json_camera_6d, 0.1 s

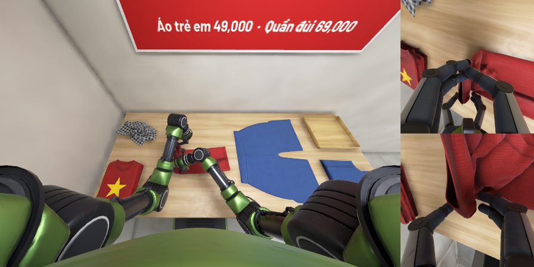R -138 222 823, -36 54 76, 92 9 38, 38, tips 0 -28 145, 12 27 147, -12 26 147. L -137 68 847, -40 54 74, 91 11 41, 0, tips 0 5 141, 12 -6 144, -12 -5 144. Base. Head 0 57. Camera 1678, 0 -54 -84
{"right": {"position": [-0.138, 0.222, 0.823], "rotation": [-0.137, -0.839, 0.526, 0.922, 0.086, 0.377], "gripper": 0.038, "thumb": [0.000, -0.028, 0.145], "index": [0.012, 0.027, 0.147], "middle": [-0.012, 0.026, 0.147]}, "left": {"position": [-0.137, 0.068, 0.847], "rotation": [-0.137, -0.837, 0.529, 0.905, 0.111, 0.410], "gripper": 0.000, "thumb": [0.000, 0.005, 0.141], "index": [0.012, -0.006, 0.144], "middle": [-0.012, -0.005, 0.144]}, "base": [0.000, 0.000, 0.000], "head": [0.000, 1.001]}

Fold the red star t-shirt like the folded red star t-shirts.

{"right": {"position": [-0.138, 0.222, 0.823], "rotation": [-0.137, -0.839, 0.526, 0.922, 0.086, 0.377], "gripper": 0.028, "thumb": [0.000, -0.023, 0.145], "index": [0.012, 0.022, 0.147], "middle": [-0.012, 0.021, 0.147]}, "left": {"position": [-0.137, 0.068, 0.847], "rotation": [-0.137, -0.837, 0.529, 0.905, 0.112, 0.410], "gripper": 0.000, "thumb": [0.000, -0.016, 0.128], "index": [0.012, 0.012, 0.135], "middle": [-0.012, 0.012, 0.135]}, "base": [0.000, 0.000, 0.000], "head": [0.000, 1.001]}
